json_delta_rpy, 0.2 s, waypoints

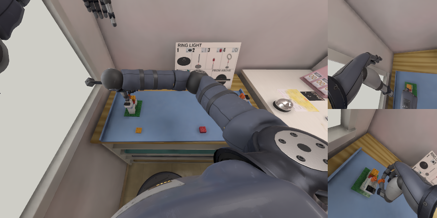R 560 -23 999, 0 -1 -100, 91 -41 0, 4, tips 18 33 106, 18 59 108, 7 45 63, -10 42 56, -22 42 51. L 650 -45 1311, 0 0 -100, -98 -18 0, 96, tips 15 12 123, 21 -106 124, 4 -106 125, -13 -107 122, -28 -104 102. Head -24 53. Camera 118 -29 1428, 55 -24 -80, -40 -92 0

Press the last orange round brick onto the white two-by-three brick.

{"right": {"position": {"x": 1.5, "y": 2.5, "z": -8.0}, "rotation": {"roll": 0.2, "pitch": -0.2, "yaw": -0.5}, "grip": 0.00, "thumb": {"thumb_x": 0.4, "thumb_y": 7.2, "thumb_z": -4.0}, "index": {"index_x": 1.8, "index_y": -9.3, "index_z": -5.5}, "middle": {"middle_x": 0.0, "middle_y": -0.4, "middle_z": 0.3}, "ring": {"ring_x": -0.1, "ring_y": 0.2, "ring_z": -0.1}, "little": {"little_x": 0.7, "little_y": -0.8, "little_z": 0.4}}, "left": {"position": {"x": -0.1, "y": -0.6, "z": 0.0}}}
